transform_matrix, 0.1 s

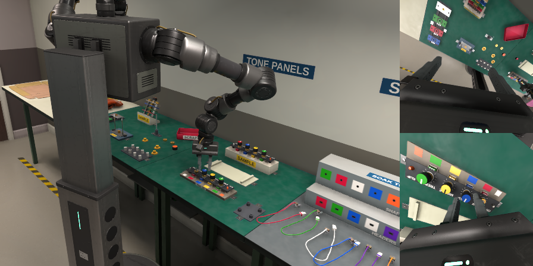R 275 -304 75, 0 0 -100, -39 92 0, 32. L 564 386 521, 0 0 -100, 0 -100 0, 110. Base. Camera -902 -885 778, 82 43 -38, 47 -88 3
right matrix: -0.922 -0.388 0.000 0.275 -0.388 0.922 0.000 -0.304 0.000 0.000 -1.000 0.075; gripper: 0.032
left matrix: 1.000 0.000 0.000 0.564 0.000 -1.000 0.000 0.386 0.000 0.000 -1.000 0.521; gripper: 0.110
base: 0.000 0.000 0.000

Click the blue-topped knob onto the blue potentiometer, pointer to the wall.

right matrix: -0.922 -0.388 -0.001 0.276 -0.388 0.922 0.000 -0.305 0.001 0.001 -1.000 0.079
